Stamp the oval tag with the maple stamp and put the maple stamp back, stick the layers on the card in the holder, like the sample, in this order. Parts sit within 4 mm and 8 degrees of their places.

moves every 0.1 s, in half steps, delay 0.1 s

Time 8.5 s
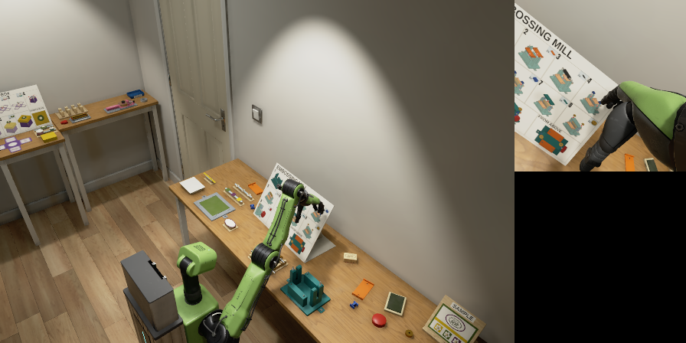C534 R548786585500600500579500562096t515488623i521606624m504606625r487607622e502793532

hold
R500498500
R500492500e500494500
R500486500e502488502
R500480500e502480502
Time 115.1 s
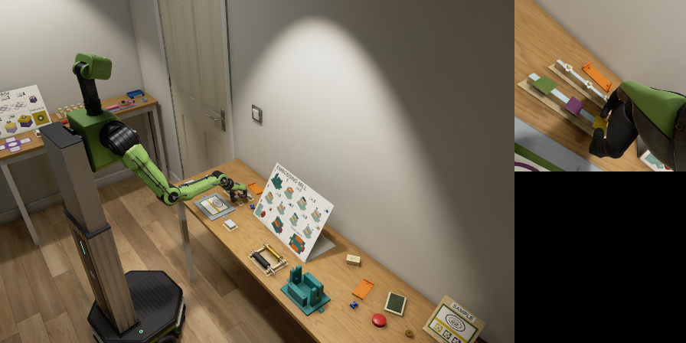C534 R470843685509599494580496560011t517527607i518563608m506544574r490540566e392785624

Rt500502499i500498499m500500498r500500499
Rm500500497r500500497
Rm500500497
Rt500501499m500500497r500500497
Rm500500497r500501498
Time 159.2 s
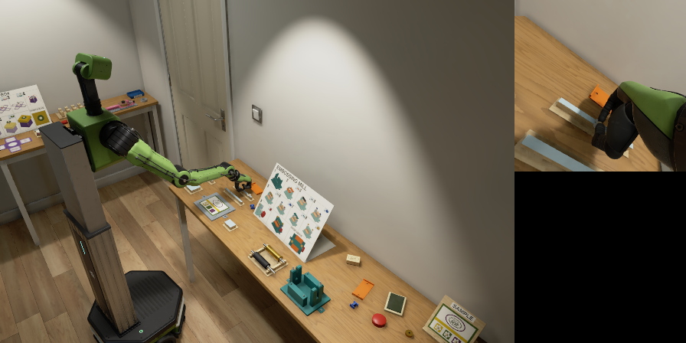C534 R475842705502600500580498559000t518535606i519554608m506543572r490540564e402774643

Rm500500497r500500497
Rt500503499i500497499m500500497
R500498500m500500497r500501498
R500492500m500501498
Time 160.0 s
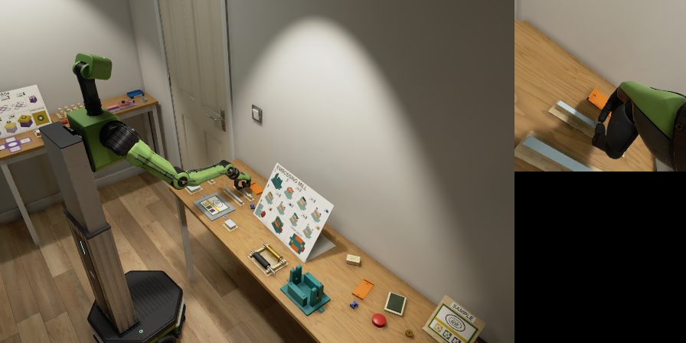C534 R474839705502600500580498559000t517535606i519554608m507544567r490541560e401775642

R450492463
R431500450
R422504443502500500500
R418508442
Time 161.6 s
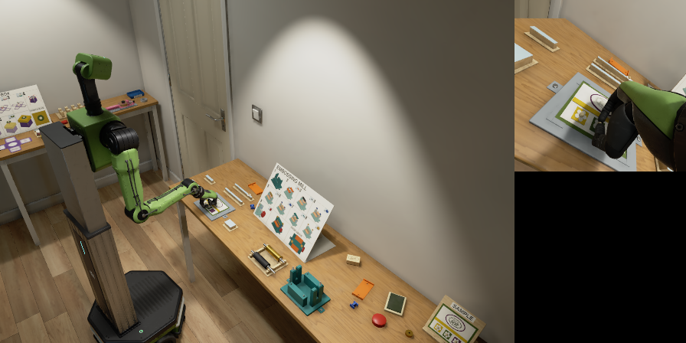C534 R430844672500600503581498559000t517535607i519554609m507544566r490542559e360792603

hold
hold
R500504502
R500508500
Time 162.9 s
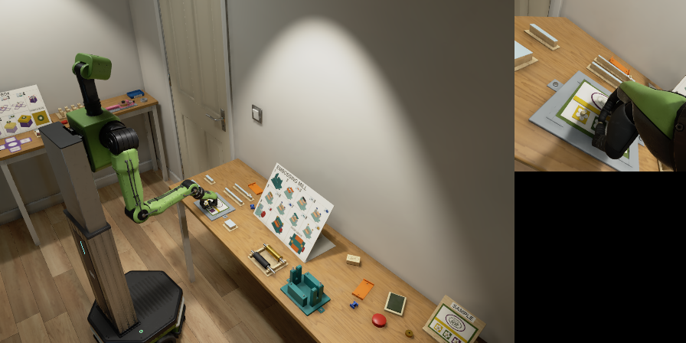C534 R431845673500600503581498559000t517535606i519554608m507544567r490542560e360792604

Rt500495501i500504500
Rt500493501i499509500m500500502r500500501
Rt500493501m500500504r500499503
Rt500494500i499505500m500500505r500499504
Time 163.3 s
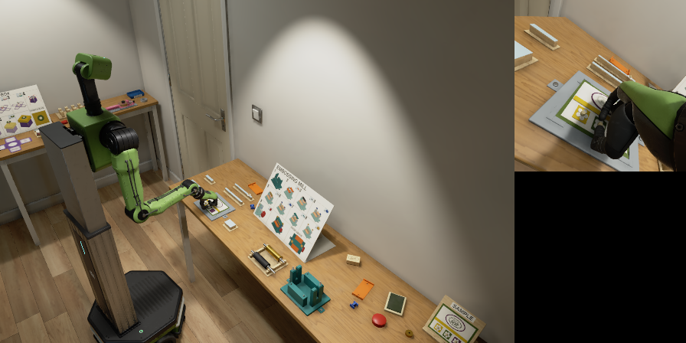C534 R430845673500600503580498559006t517530607i519559608m507544568r490542561e361792604

Rr500499504
Rt500503499i499500500m500500503
R500498500
R500486500t500504500
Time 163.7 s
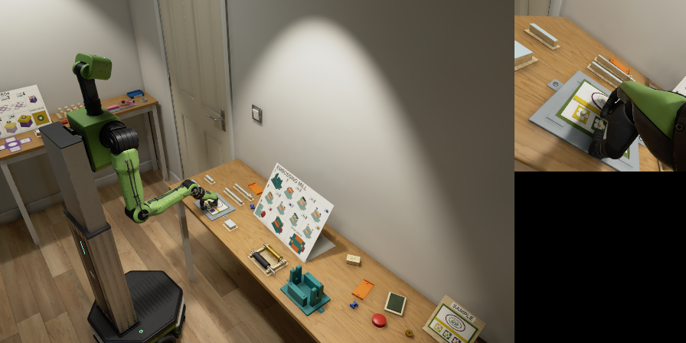C534 R431845673500600503581499559013t517526606i518564608m507544573r490540565e361792604

R507472503
R532470513497500496500r500500501
R559474525497500494500
R578482534495500495500
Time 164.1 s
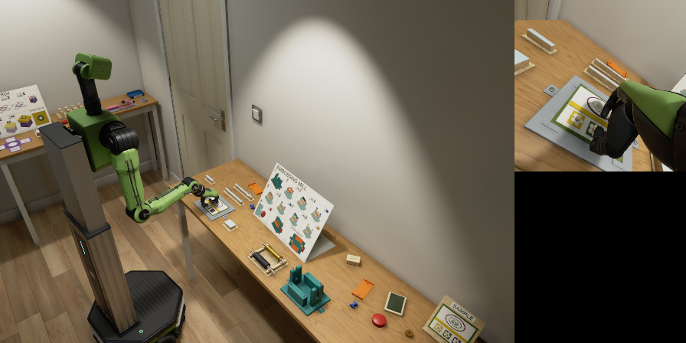C534 R433841674501600502580498559009t517530606i518564608m507544574r490540566e363792605

R589488539493500495500
R595490540493500495500
R595490540493500495500
R593490538495500495500
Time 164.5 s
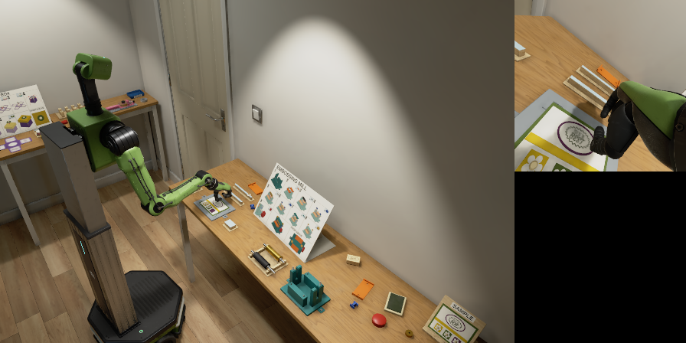C534 R451838681504600498580498560009t517530606i518564608m507544574r490540566e378790615

R593490538495500497500
R593492536495500497500
R589492535495500497500
R569504528
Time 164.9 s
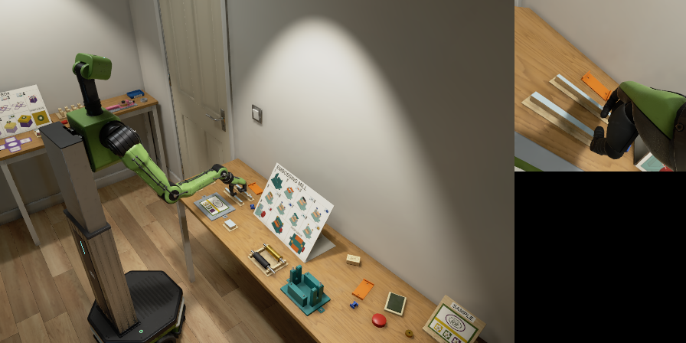C534 R471836690507600494580498560009t517530606i518564608m507544574r490540566e395783629

R550514518
R526524508
R511524502
R502522500
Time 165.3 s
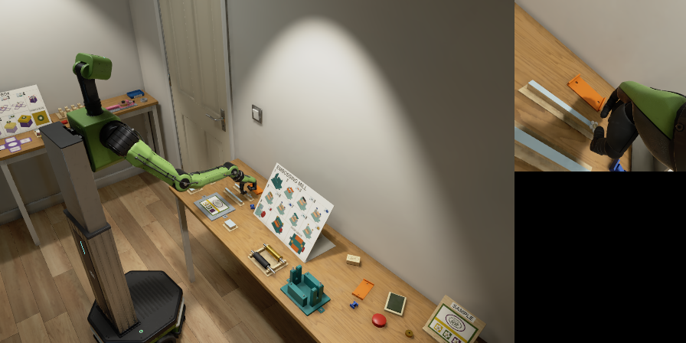C534 R483839694507599493580499560009t517530606i518564608m507544574r490540566e405774637

R500516500
R498510500
hold
hold
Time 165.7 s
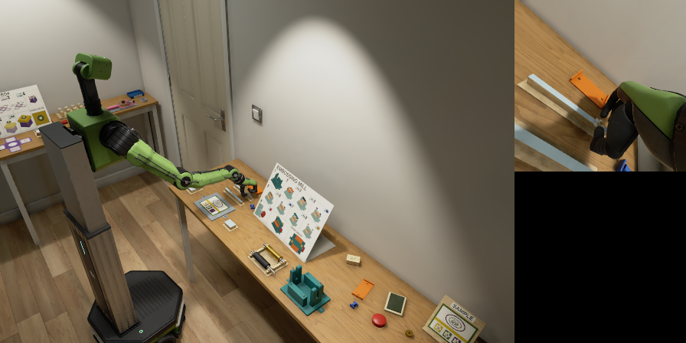C534 R483842694507599493580498560009t517530606i518564608m507544574r490540566e406773639

hold
Rt500504500i500496500
Rt500505500i500495500
hold
Ri500495500
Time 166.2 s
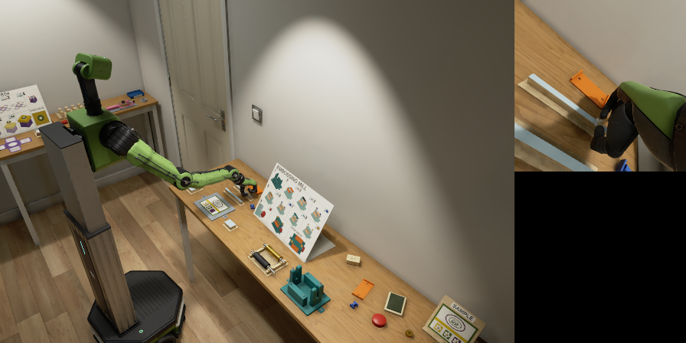C534 R483842694507599493580498560004t517533607i518561608m507544574r490540566e406774639

Rt500501500i500495500
Rt500502500i500495500
Rt500502500i500495500
Rt500503500i500500499
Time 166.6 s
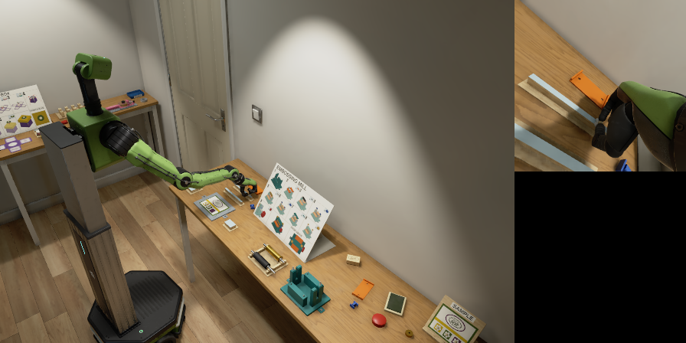C534 R483842694508599493580498560000t517535607i519556608m507544574r490540566e406774639

Rt500503500
Rt501501498i501497498r500500499
Rt501501498i501494498m500500497r500500497
hold
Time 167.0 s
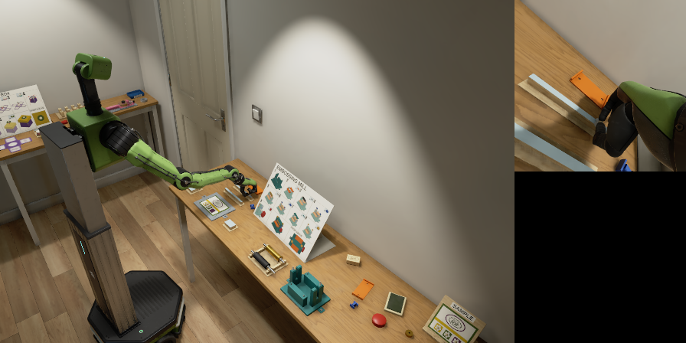C534 R483842694507599493580498560000t517537607i519556608m507544574r490540566e406774639

Rm500500497r500500497
Rt500503498m500500497r500500497
Rm500500497
Rm500500497r500500497
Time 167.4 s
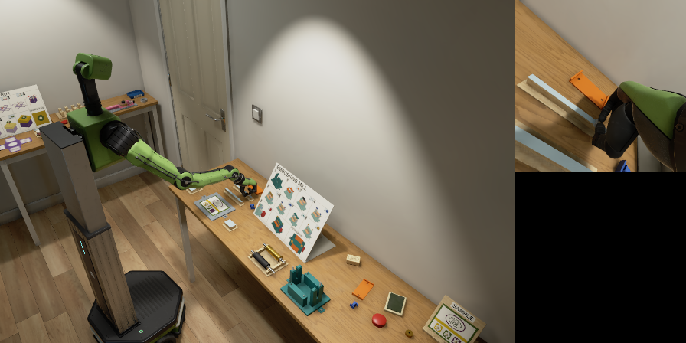C534 R483842694508599493580498560000t518536606i519555608m507544570r490540562e406773639

Rm500500497
Rm500500497r500501497
Rm500500497
hold
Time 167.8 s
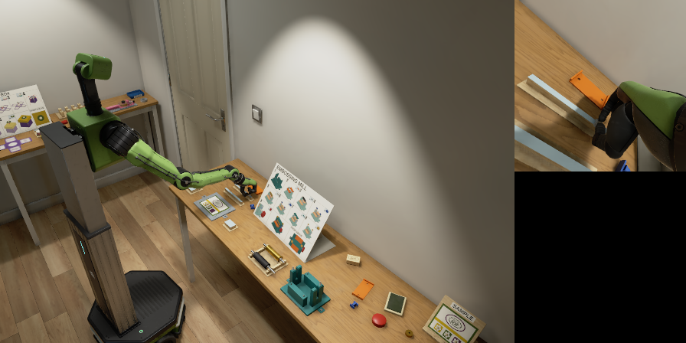C534 R483842694508599493580498560000t518536606i519555608m507544566r490541559e406773639

hold
R498494498
R498484498
R493474497i501496498r500501500
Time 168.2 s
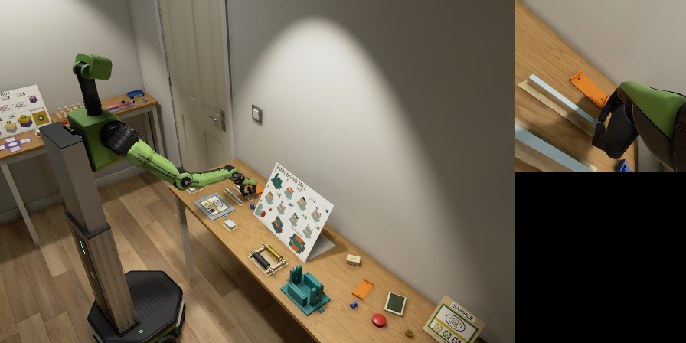C534 R483842694507599493580498560000t517535606i519554608m507544564r490541558e405774638

R484472490t500502499i500498499m500500501r500501501
R464482477m500500502r500500502
R444492466m500500503
R426502457502502502500
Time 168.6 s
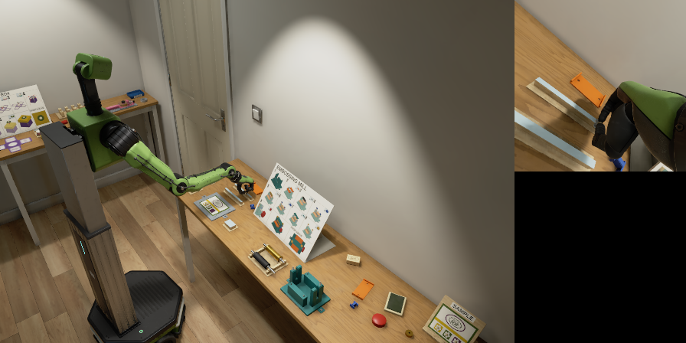C534 R478837691508599493580498559000t517535606i519554608m507544566r490542559e401778633

R419504452
R415508449502500502500t501503499i501496498
R415508447m499500499
R415508447502500502500t500504498r500500499
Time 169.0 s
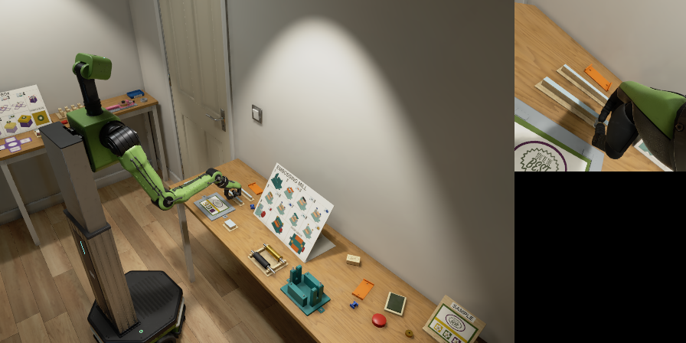C534 R460838681507600495581497559000t518535606i519554608m507544567r490542560e387788619

R415508449502500502500t500505498m500500498
R413510451503500504500r500501498
R418510452503500504500
R440514465m500501499
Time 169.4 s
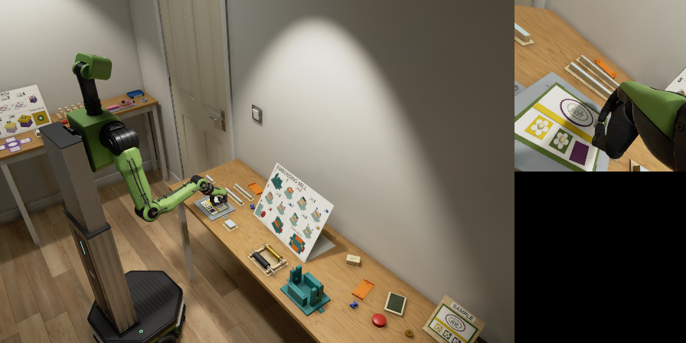C534 R442839669506600497581497559000t517535606i519554608m507544565r490542558e372791604

R465518481500498502500
R485518494t500504498
R496516499t500503499i500497499m500500501r500499501
Rm500499502r500499502
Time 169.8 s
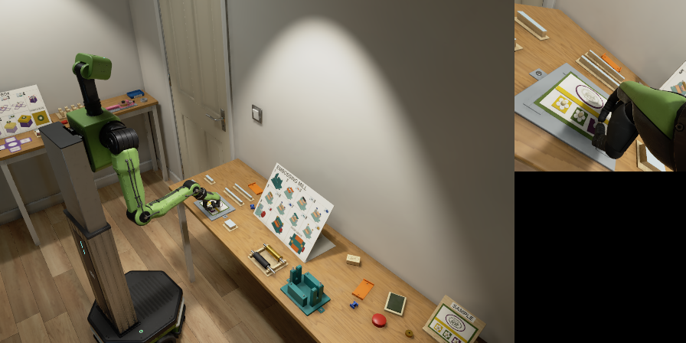C534 R436843665505600497580498560000t517535607i519554608m507545565r490543557e364791598

hold
Rm500500502
hold
hold
R500504502
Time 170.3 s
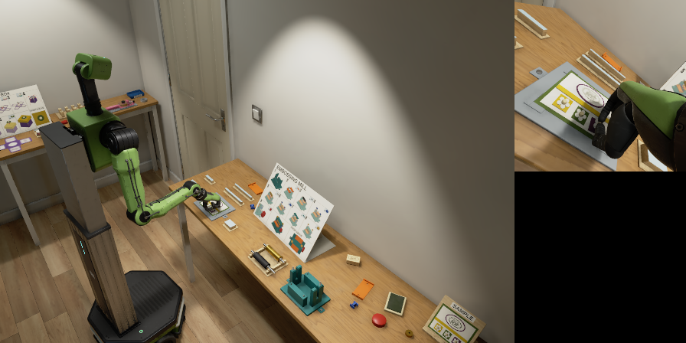C534 R436843665505600497580498560000t517535607i519554609m507544567r490542559e364791598

R500510502
R500514500
R500514500
R500512500500502502500
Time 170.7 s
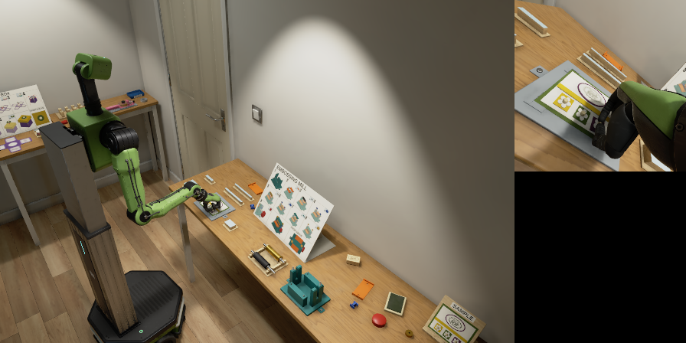C534 R436845666505600497580498560000t517535607i519554609m507544567r490542559e364791599

hold
Rr500500501
hold
Rr500500499
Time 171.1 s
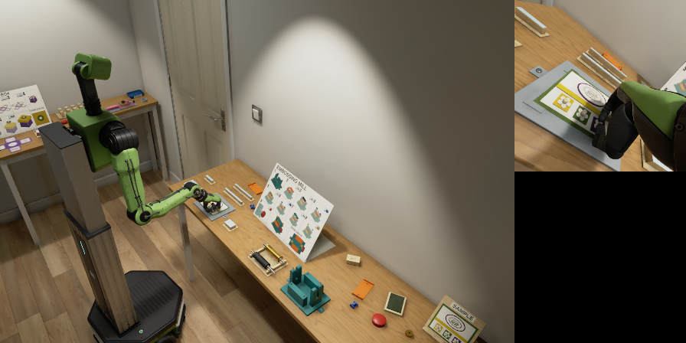C534 R436845666504600498581498559000t517535606i519554608m507544567r490542560e364791599

R500506498t500501500i500499500r500500499
R500502498t500499500i500501500
R500500498t500497500i500502500
Rt500496501i499504500
Rt500495500i499505500
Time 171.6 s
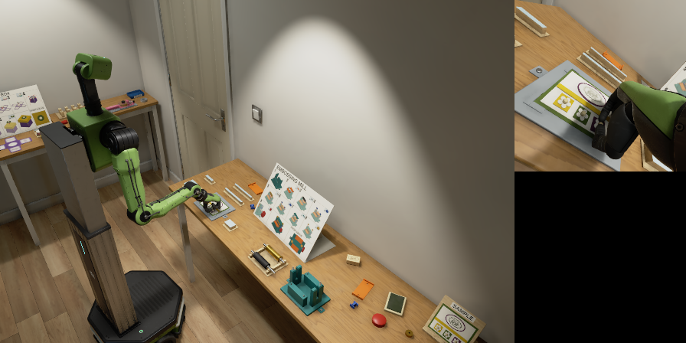C534 R436845666504600498581498559001t517533606i519555608m507544567r490542559e364791599

Ri498510500m500500502r500499503
Rt501499500i499509500r500499505
Ri500504500m500500502r500499505
Rm500499505r500500504
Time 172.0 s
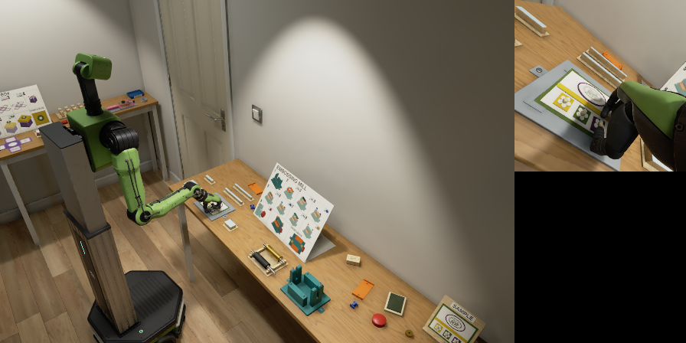C534 R436845665504600497581498559010t517530607i518565608m507544569r490541563e364791599

Ri500499500r500500502
R500498500t499495500i499504500
R500488500t498488501i498513500
R500472500500500498500t498488501
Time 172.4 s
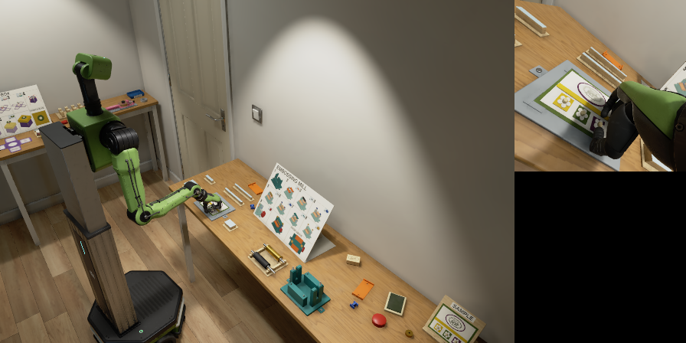C534 R436845665504600497581498559013t517527607i517567608m507543574r490540566e364791599

R495448493t498491500
R491430481499500496500i500503500
R487422470497502494500t500499500
R486426464497502494500t501500500
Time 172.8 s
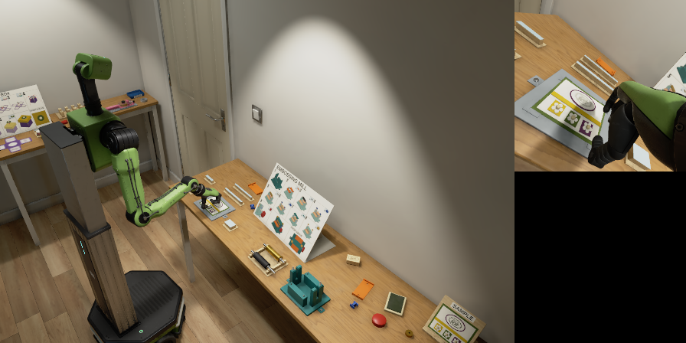C534 R435833663506600497581496559029t515516607i516578608m507543574r490540566e364791595

R487444470497502496500
R491466479498502498500
R496484490
hold
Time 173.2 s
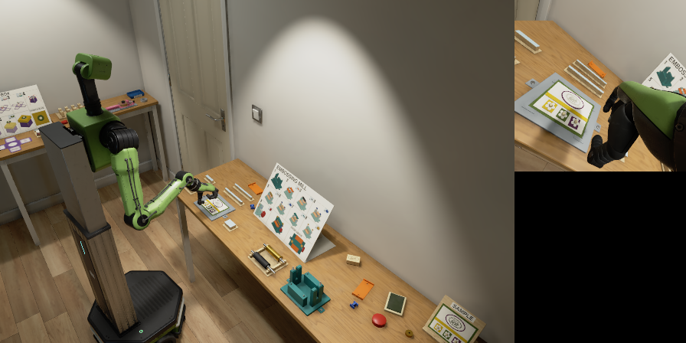C534 R433822657509600496581495558029t516516607i516578608m507543574r490540566e364789587

hold
R500500500
hold
hold
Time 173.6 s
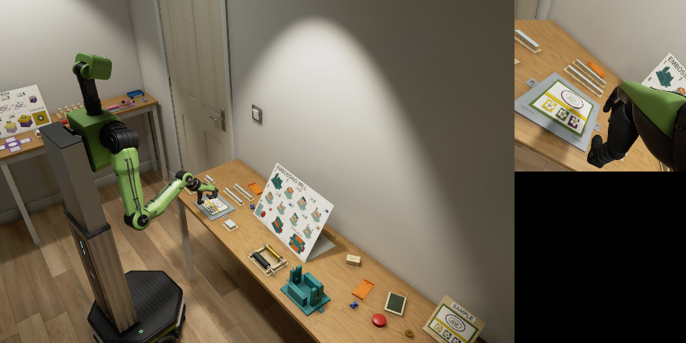C534 R432822657509600495581496558029t516516607i516578608m507543574r490540566e365789587

hold
hold
hold
hold
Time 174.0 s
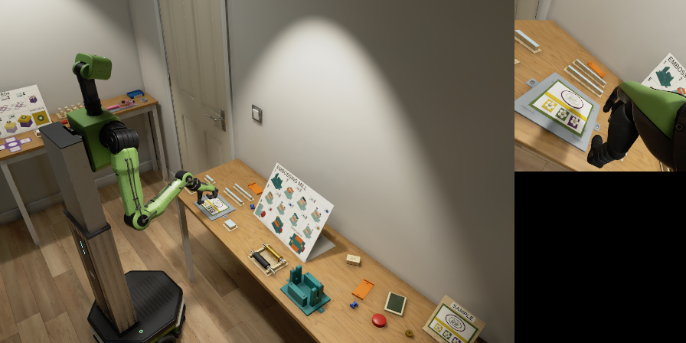C534 R432822657509600495581496558029t516516607i516578608m507543574r490540566e365789587

done
